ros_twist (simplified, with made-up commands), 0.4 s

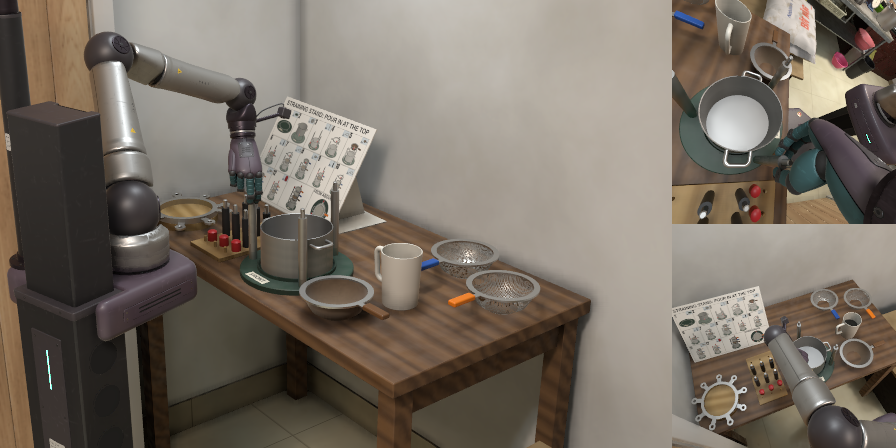R 499 75 175, 18 19 -97, -64 -72 -26, 14, tips 14 32 124, 23 61 125, 6 61 125, -10 43 56, -22 41 51. Base. Camera -1103 -1334 937, 75 55 -36, 59 -81 1

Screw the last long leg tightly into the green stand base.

twist: {linear: {x: -0.001, y: -0.001, z: 0.000}, angular: {x: -0.01, y: 0.00, z: 0.00}}
gripper: {position: 0.021}
thumb: {thumb_x: -0.007, thumb_y: -0.035, thumb_z: 0.008}
index: {index_x: 0.002, index_y: 0.020, index_z: 0.003}
middle: {middle_x: -0.001, middle_y: 0.020, middle_z: 0.005}
ring: {ring_x: 0.000, ring_y: 0.000, ring_z: 0.000}
little: {little_x: 0.000, little_y: 0.000, little_z: 0.000}
cmd_vel: {linear: {x: 0.000, y: 0.000}, angular: {z: 0.000}}
